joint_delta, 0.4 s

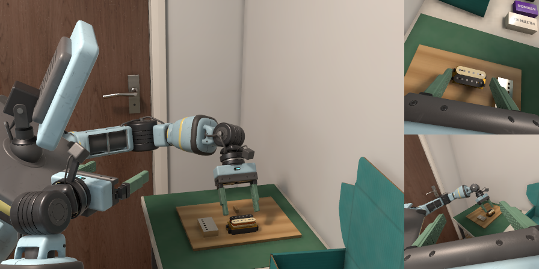R joints 87 42 1 140 -83 68 14, 386 -140 1132, 38 92 -7, 93 -38 3, 110. L joints 117 47 -71 82 -74 73 -39, 639 216 870, 19 -57 -80, -95 -31 0, 77. Torso joints 266. Camera 599 -1050 1552, -5 94 -35, 100 6 1

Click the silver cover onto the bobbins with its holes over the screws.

L514554482633407435747503
